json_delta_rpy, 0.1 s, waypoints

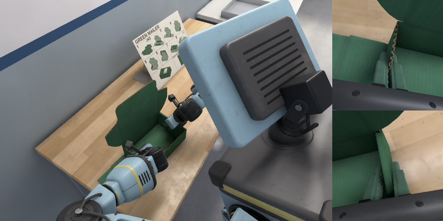R 529 -97 42, 56 1 -83, -1 -100 -2, 16. L 536 134 35, 72 0 -70, 0 -100 0, 2. Base. Camera 134 380 834, 42 -51 -75, -77 -64 0

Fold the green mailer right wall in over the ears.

{"right": {"position": {"x": 0.0, "y": 0.0, "z": -22.0}, "rotation": {"roll": -1.0, "pitch": 0.6, "yaw": -0.2}, "grip": 0.06}, "left": {"position": {"x": -0.3, "y": 1.7, "z": -5.9}, "rotation": {"roll": 0.0, "pitch": -0.2, "yaw": 0.3}, "grip": 0.00}, "base": {"forward": 0.0, "left": 0.4, "turn_left": 0.0}}
